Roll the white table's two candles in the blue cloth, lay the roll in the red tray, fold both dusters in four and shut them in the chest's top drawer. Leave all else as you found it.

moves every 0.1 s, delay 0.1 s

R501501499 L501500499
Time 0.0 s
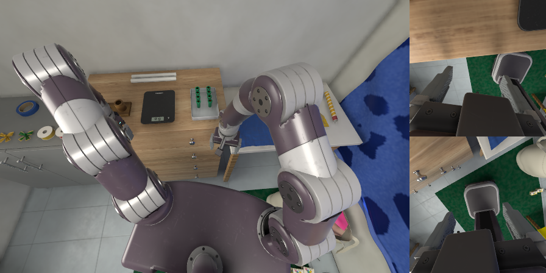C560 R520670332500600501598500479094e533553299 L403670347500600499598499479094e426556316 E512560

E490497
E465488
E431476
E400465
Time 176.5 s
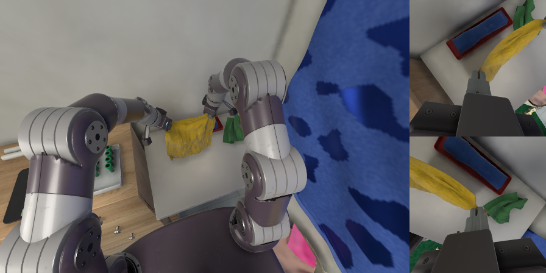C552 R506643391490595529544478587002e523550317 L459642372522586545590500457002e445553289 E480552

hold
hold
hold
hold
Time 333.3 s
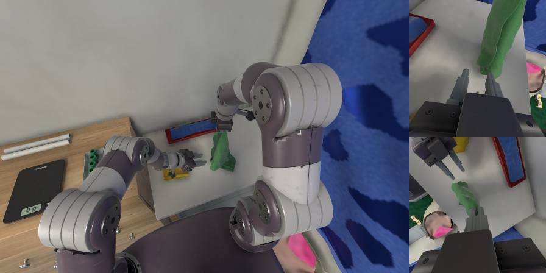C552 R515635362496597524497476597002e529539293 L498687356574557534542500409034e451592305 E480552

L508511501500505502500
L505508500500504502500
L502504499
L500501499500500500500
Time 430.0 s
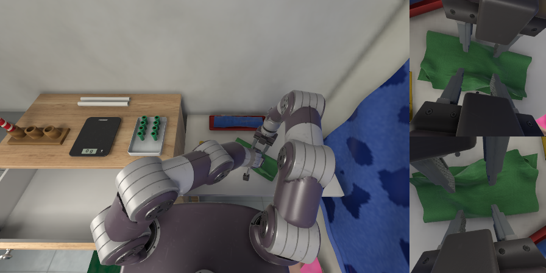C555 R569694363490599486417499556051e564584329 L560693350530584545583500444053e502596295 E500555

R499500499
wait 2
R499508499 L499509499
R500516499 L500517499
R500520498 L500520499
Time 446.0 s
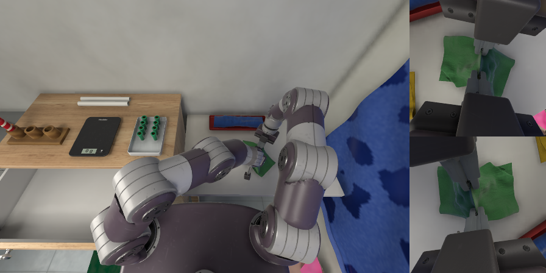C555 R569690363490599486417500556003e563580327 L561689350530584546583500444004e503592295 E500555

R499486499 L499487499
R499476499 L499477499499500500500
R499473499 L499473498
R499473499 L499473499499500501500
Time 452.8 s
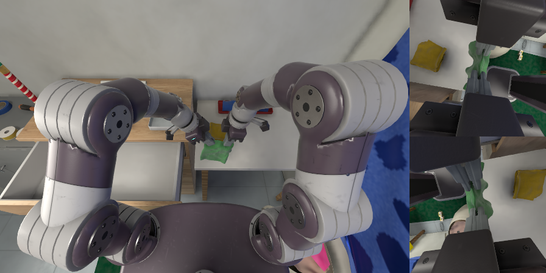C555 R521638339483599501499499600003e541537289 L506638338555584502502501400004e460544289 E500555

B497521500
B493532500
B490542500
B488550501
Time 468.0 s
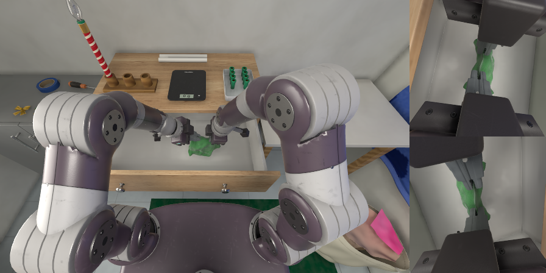C555 R506646350482594530499469595003e533541290 L491646349554580527501531405004e455549287 E500555

R475488516505500500500 L476488516505500500500
R472490516505500501500 L472491516505500500500
R471493516506500501500 L471493516505500500500
R473496516506500500500 L473496515506500500500
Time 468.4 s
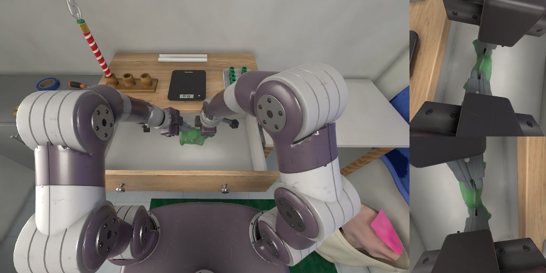C555 R494640358482591537499462593003e528542291 L479639357555577532501538407004e450548288 E500555

R476499515506500500500 L476499515506500501500
R478502514506500501500 L478502514506500501500
R480504514506500501500 L481504513506500501500
R482506513506500501500 L483506513506499500500
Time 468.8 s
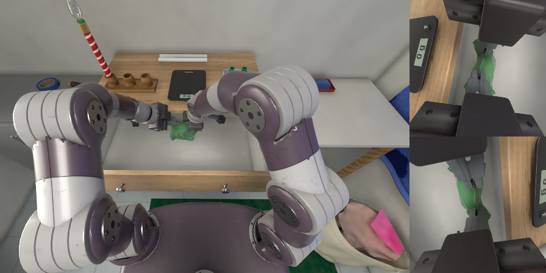C555 R484640364482588544499455589003e523546295 L469639363554575539501546411004e446551291 E500555

R484508513507500501500e487507509 L483507513506499500500e496506504
R486508512507500500500 L485507512506500500500
R491505506 L491505507
hold
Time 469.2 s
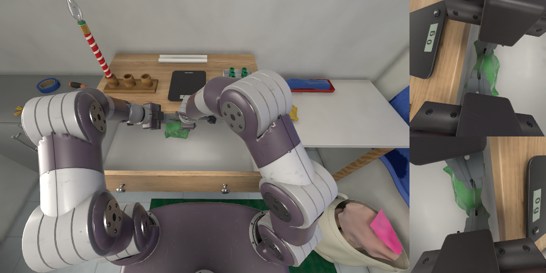C555 R477643369482584551499448585003e518550298 L463642369555571544501552415004e443555293 E500555

L501500499501499501500
R502501499
hold
hold
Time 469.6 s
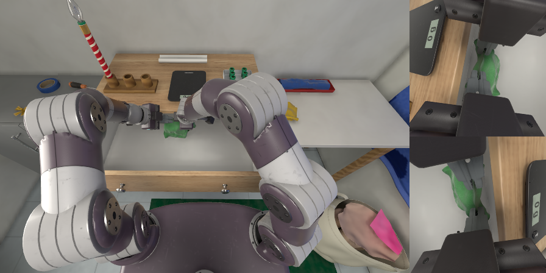C555 R476643370482584552499447585003e518550298 L462643369554571545501553415004e443555293 E500555

hold
hold
hold
hold
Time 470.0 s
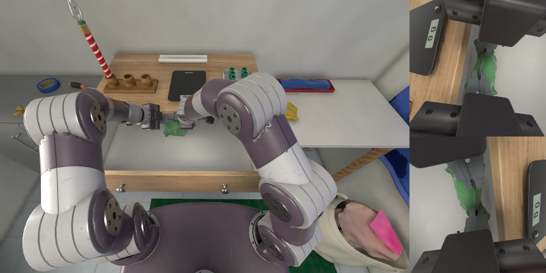C555 R476643370482584552499447585003e518550298 L462643369554571545501553415004e443555293 E500555

hold
hold
hold
hold
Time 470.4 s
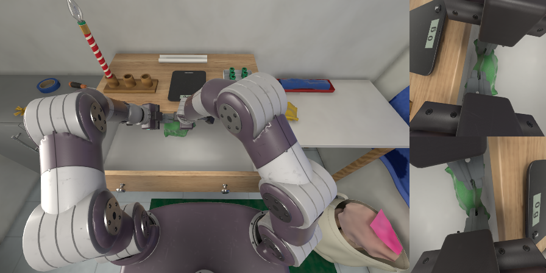C555 R476643370482584552499447585003e518550298 L462643369554571545501553415004e443555293 E500555

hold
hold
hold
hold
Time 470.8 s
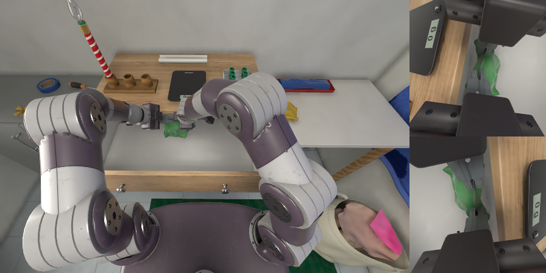C555 R476643370482584552499447585003e518550298 L462643369554571545501553415004e443555293 E500555

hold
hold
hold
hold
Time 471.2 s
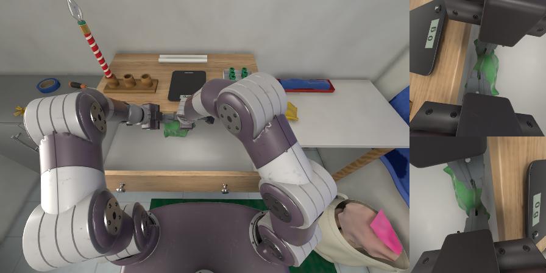C555 R476643370482584552499447585003e518550298 L462643369554571545501553415004e443555293 E500555

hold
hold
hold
R502506498 L502506498499500500500
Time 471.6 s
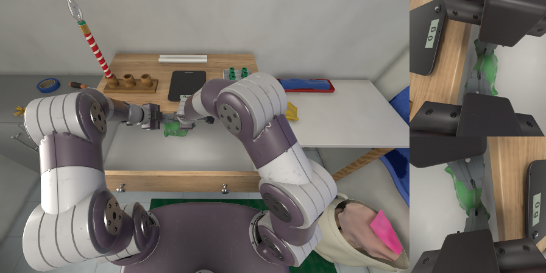C555 R476643370482584552499447585003e518550298 L462643369554571545501553415004e443555293 E500555

R504512497499500500500 L504512497
R505514496498500500500 L505515496498500500500
R506514494498500500500 L506514494497500500500
R508512491497500500500 L508512491497500500500
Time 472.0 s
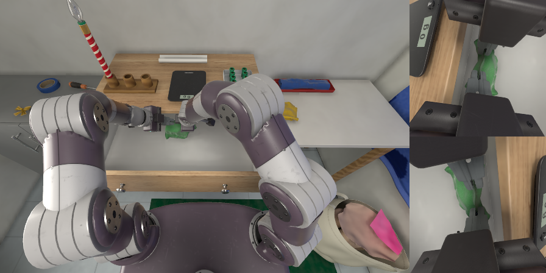C555 R478648369482585550499449586003e518552299 L463647368554572543501551414004e443557295 E500555

R510510488497500500500 L510510488497500500500
R512508485496500500500 L512508486496500500500
R514507483495500500500 L513507484495500500500
R514507483495500500500 L514506483495500500500
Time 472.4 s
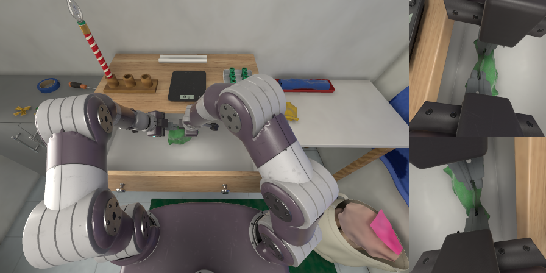C555 R482652364482587545499454589003e519551299 L467651363554574539502546411004e445557295 E500555

R514507483495500500500 L514506484495501500500
R513506484495500500500 L513506484495500500500
R512505485495500500500 L512505485496500500500
R512504485495500500500 L511503486496500500500
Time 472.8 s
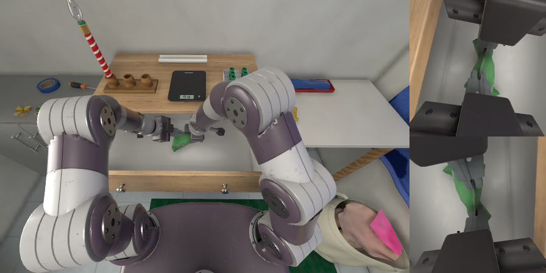C555 R487654358482590539499461592003e521548299 L473653357554577534502539408004e448556293 E500555

R511504486496500500500 L511503487496501500500
R510503488496500500500 L510502489496500500500
R509502489496500500500 L509502489496500500500
R505502492
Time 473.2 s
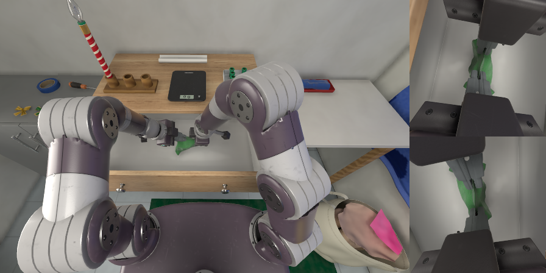C555 R491655353482592534499466594003e523546299 L477654352554579530501535406004e449555292 E500555

L502501497
hold
hold
hold
hold
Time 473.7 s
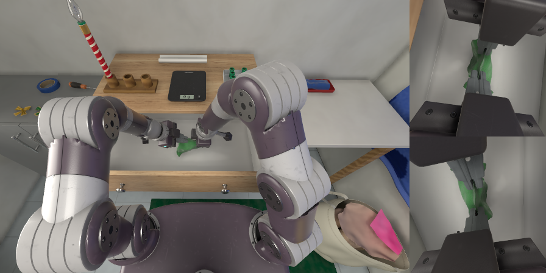C555 R493655351482593532499468595003e523545299 L478654351554579528501533405004e450555292 E500555

R504501495 L503501494499500500500
R507502490499500500500 L506502490
R509502486498500500500 L509503486499500500500
R510502484497500500500 L510503485498500500500
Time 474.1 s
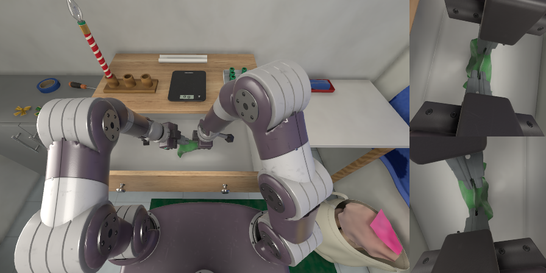C555 R495656348482593531499469595003e524544297 L480655347554580527501531405004e451554290 E500555

R510503484 L511503484498500500500
R510503484498500499500 L510503484498500500500
R510503486498500499500 L509503486498500500500
R508503488498500500500 L508502488
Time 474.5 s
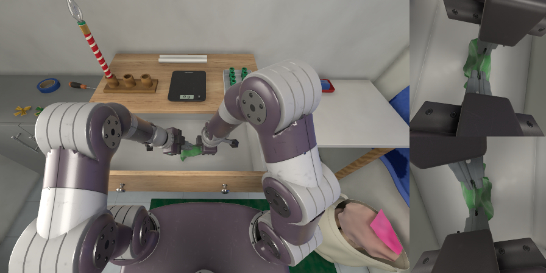C555 R498656342483594528498471596003e526543296 L484656342554580525501529404004e452554287 E500555

R505502493 L505502493499500500500
hold
L500501499
hold
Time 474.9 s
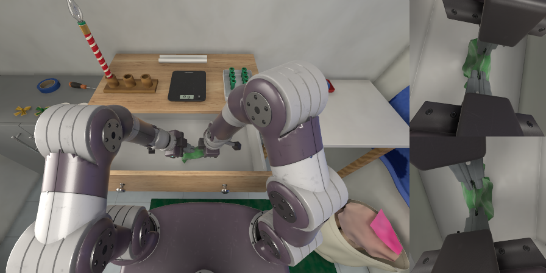C555 R500657340482595527498472596003e527543294 L485656340554581524501528404004e453553286 E500555

R501501499
hold
R501499499 L500498499
R501493499e501491499 L500492499e499490501
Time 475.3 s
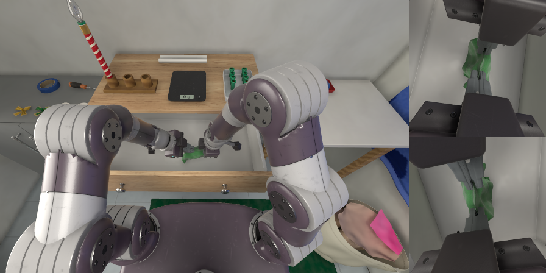C555 R500657340482595527498472596003e527543294 L485656340554581524501528404004e453553286 E500555

R501484499e500482500 L500484499e500481502
R500477499e499475501 L500478499e500475502
R500475499e500473500 L500474499e500473500
R500474499e501474498 L500474499e500474499
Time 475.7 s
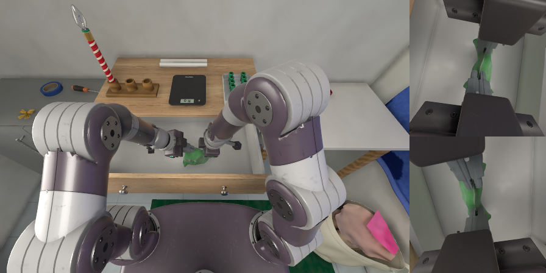C555 R500656340482595527498472596003e527542294 L485655340554581524502528404004e453552286 E500555

R501476499e501475499 L501477499e500476499
R501483499e499480501 L501483499e500481502
R501492499e499489502 L500491499
hold
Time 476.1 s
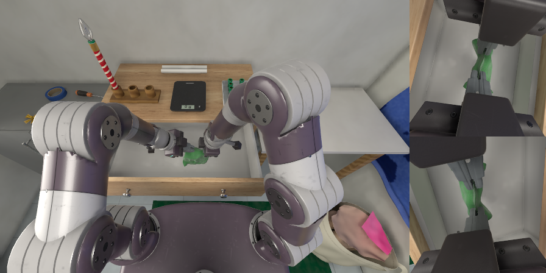C555 R500656340482595527498472596003e527542295 L485656340554581524501528404004e453552287 E500555

hold
hold
hold
hold
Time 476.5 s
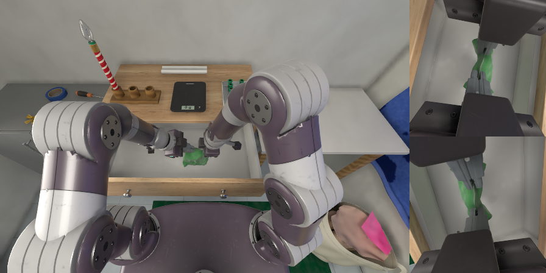C555 R500656340482595527498472596003e527542294 L485655339554581524501528404004e453552287 E500555

hold
R502501497496501500500 L501501497496501500500
R502501495492501500500 L502501494492501500500
R503501494489500500500 L502502493489500500500
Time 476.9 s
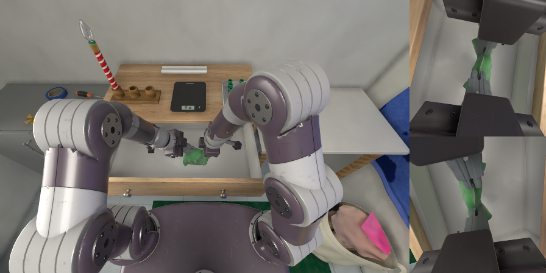C555 R500656339483596522499478597003e527542295 L486656338554582519501522402004e453552289 E500555

R503502492488500500500 L503502493489500500500
R503502491487500500500 L503502493488500500500
R503502491487500500500 L503502491486500500500
R504502490486500500500 L503503490485500500500
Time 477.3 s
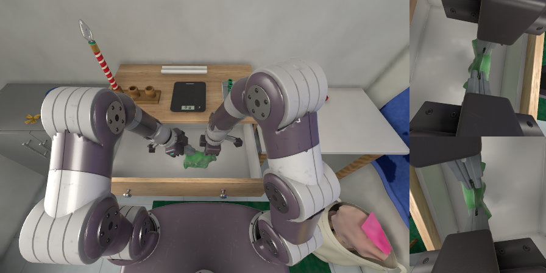C555 R501657337483598506499493600003e528543297 L487656336554584506501507400004e453551293 E500555

R504503490485500500500 L503503491485500500500
R504503489484500500500 L504504490485500499500
R503503489484500500500 L504504490485500499500
R503503490485500500500 L504504490486500500500
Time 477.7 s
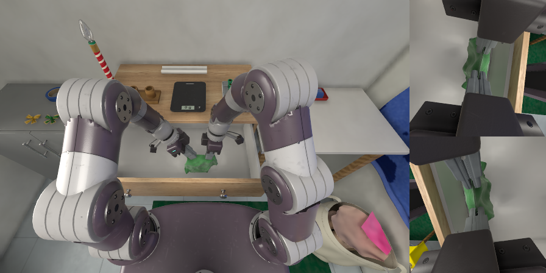C555 R503658332483597484499516599003e528546302 L488657332555583487501484401004e454552300 E500555

R504504490486500500500 L504504490486500500500
R504504491487500500500 L503504491487500500500
R503504492488500500500e500507508 L503505492488500500500e502506518
R503504492489500500500e499512511 L503505493490500500500e503501523
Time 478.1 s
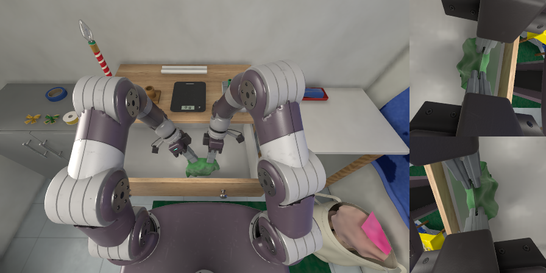C555 R504659328483591463499537593003e528552310 L489659328555578469501463407004e455556308 E500555

R503505493490500500500e500507506 L503504493491500499500e502499526
R502503495494500500500e501506504 L502503495494500499500e501499517
hold
hold
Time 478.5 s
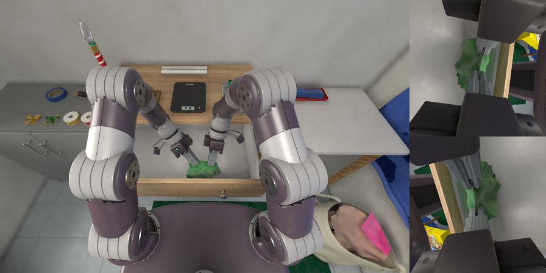C555 R505661326483588455499545589003e528556312 L490661326555574462501454411004e456557315 E500555

hold
hold
Re500499502 L500501500
R500501500
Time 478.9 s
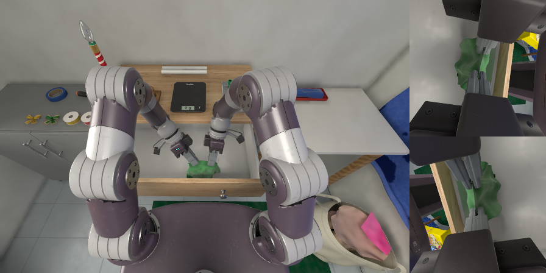C555 R505661326483588455499545589003e528556312 L490661326555574462501454411004e456557315 E500555

hold
hold
hold
hold
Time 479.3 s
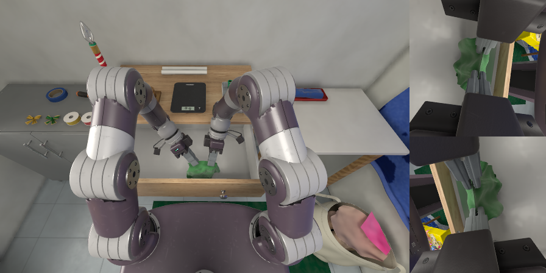C555 R505661327483588455499545589003e528556313 L490661326555574462501454411004e456558316 E500555

hold
hold
hold
hold
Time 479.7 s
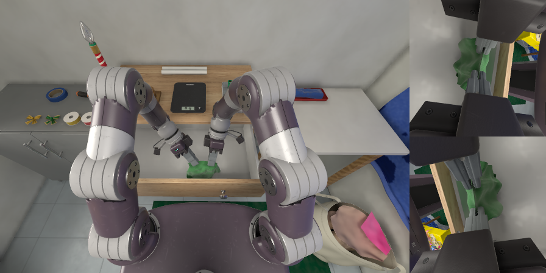C555 R505661327483588455499545589003e528556313 L490661326555574462501454411004e456558316 E500555

hold
hold
hold
hold
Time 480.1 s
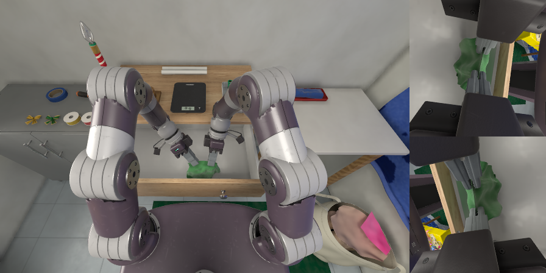C555 R505661327483588455499545589003e528556313 L490661326555574462501454411004e456558316 E500555

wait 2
R501505500 L501505500
R501510502 L501510502
R502512504 L502512504
R502511506 L502510506
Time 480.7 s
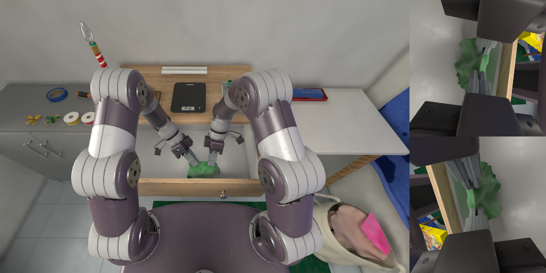C555 R505664327483588455499546589003e528558314 L490664327555574462501454411004e456559317 E500555

R503510508501500500500 L502509509501500500500
R503509511502500500500 L503509512503500501500
R503509513503500500500 L504509513503500501500
R503509514504500500500 L504508514503500500500
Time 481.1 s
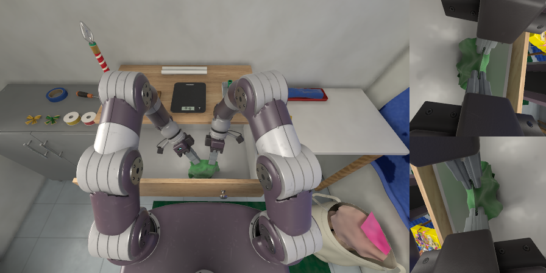C555 R506668333483589457499543590003e528562318 L492668332555576464501457410004e457564321 E500555

R504508514504500500500 L503509514504500500500
R503508513504500500500 L503508513504500500500
R503508512504500500500 L503507511504500500500
R503507511504500500500 L503507510504500500500
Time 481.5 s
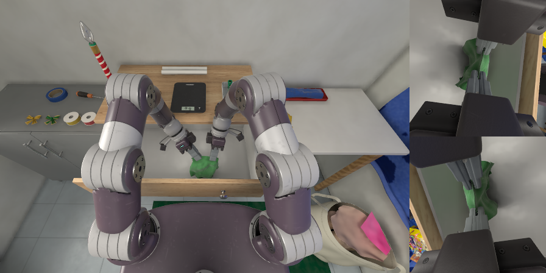C555 R508671339483591462499538592003e529565320 L493671338555577468500461408004e458567323 E500555

R502506509504500500500 L502506510504500500500
R502505508503500500500 L502505509504499500500
R501503504 L501503505
R501501501501500500500
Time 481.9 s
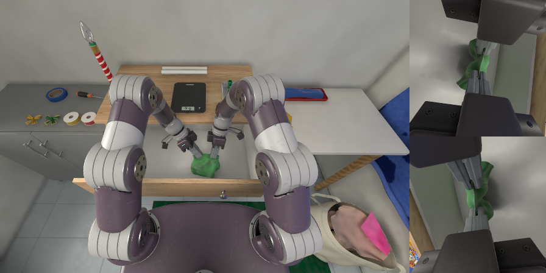C555 R509673342483592466499535594003e530566321 L494673342555579472501466406004e458568324 E500555

hold
hold
R500501499
R500500499 L500500499
R500495498499500500500 L500495497499500500500
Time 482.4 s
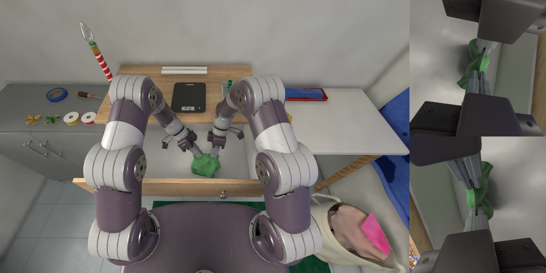C555 R509673342483593466499534594003e530566321 L494673342555579472501466406004e458568324 E500555

R500489495498500500500 L500489495498500500500
R500486492497500500500 L500487493498500500500
R500487490497500500500 L500487491497500500500
R500489487496500500500 L500489486496501500500
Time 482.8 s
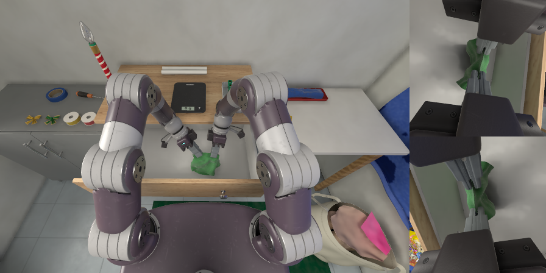C555 R508669340483592464499537593003e530562319 L494668340555578470501463407004e458564321 E500555

R500491483496500500500 L500491482496501500500
R499494479496500500500 L499494480497500500500
R499496478497500500500 L499497479497500500500
R500500479497500500500 L499500479497500500500
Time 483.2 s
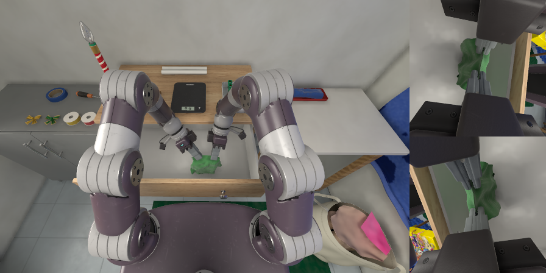C555 R508665334483590460499541591003e530560316 L494665334555577466501459409004e458561319 E500555

R500503481 L500502482
R500504484 L500505484499500500500
R501505486499500500500 L500505486
R501503491 L500504491
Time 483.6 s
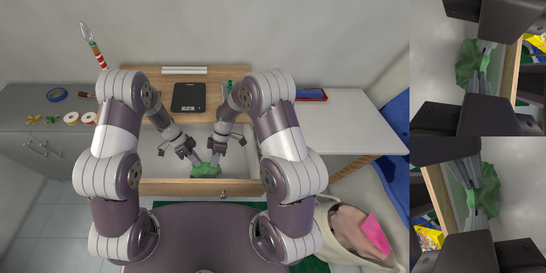C555 R508666326483589457499543590003e529558314 L493666325555575464501457410004e458560317 E500555

R500502497
R500505500 L500505500499500500500
R501509501 L501509501
R501512503 L501512502
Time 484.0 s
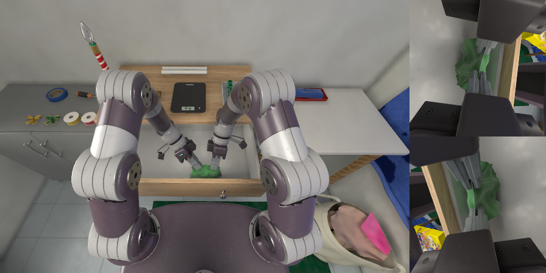C555 R508667325483589457499544590003e529559315 L493667325555575464501456410004e458562318 E500555

R501512503 L501512504
R501513505 L501513505
R501513507 L501513507501500500500
R501513508501500500500 L501513508502500500500
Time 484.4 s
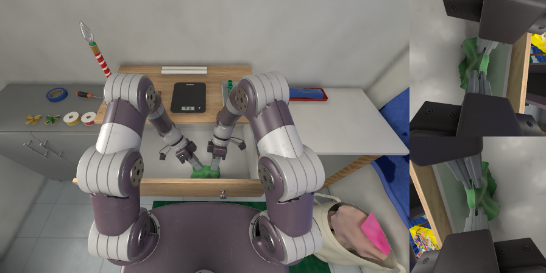C555 R508672326483588457499544590003e529562317 L494672326555575463501456410004e459565321 E500555

R501513509502500500500 L501512510
R501511510503500500500 L501511510502500500500
R501510511503500500500 L501510511503500500500
R501508511503500500500 L501509511504500500500
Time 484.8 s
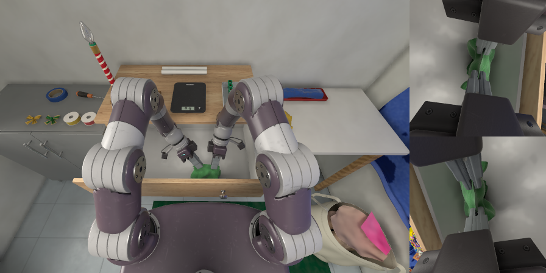C555 R509677331483590459499541591003e529567321 L494677331555576465500458409004e459571324 E500555

R501507510503500500500 L501507510504500501500
R501506509504500500500 L501506509504500500500
R502505508504500500500 L502504508503500500500
R501503505 L501503505
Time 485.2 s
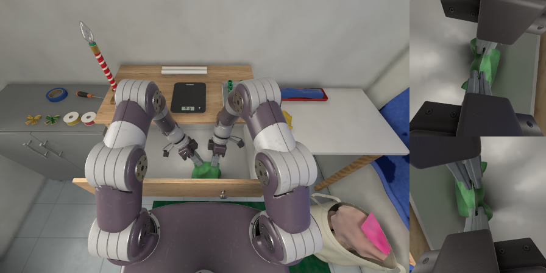C555 R509680336483591464499537593003e529569322 L495680335555578469500463407004e459573325 E500555

hold
R500501499 L500501499501499500500
hold
hold
